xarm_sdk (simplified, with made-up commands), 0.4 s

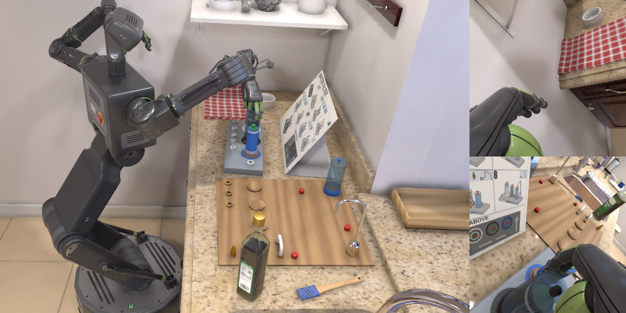R 501 -180 156, 0 -1 -100, -27 -96 0, 52, tips 15 13 125, 24 79 125, 6 80 125, -10 43 56, -22 42 51. L 260 405 250, 0 -1 -100, -100 0 0, 96, tips 15 12 123, 21 -106 124, 4 -106 125, -13 -107 122, -28 -104 102. Base. Camera -466 -1403 1022, 48 67 -57, 83 -55 7
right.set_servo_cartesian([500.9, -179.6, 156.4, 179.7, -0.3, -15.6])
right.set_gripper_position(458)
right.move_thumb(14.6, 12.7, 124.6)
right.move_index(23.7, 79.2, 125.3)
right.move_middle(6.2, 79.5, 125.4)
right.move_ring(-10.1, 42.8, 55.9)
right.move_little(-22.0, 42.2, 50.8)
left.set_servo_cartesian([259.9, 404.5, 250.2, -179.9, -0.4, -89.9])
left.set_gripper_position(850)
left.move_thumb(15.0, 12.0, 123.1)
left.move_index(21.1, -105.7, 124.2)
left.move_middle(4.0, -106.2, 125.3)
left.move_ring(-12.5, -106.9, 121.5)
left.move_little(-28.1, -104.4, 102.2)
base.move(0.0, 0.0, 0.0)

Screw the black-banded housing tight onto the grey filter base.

right.set_servo_cartesian([502.0, -180.6, 159.4, 180.2, -0.3, -16.2])
right.set_gripper_position(342)
right.move_thumb(14.8, 11.6, 124.6)
right.move_index(23.7, 80.2, 125.3)
right.move_middle(6.1, 80.5, 125.4)
right.move_ring(-10.2, 43.0, 55.8)
right.move_little(-21.5, 41.7, 51.1)
left.set_servo_cartesian([260.0, 404.5, 250.0, -179.9, -0.4, -89.9])
base.move(0.2, 0.0, 0.0)
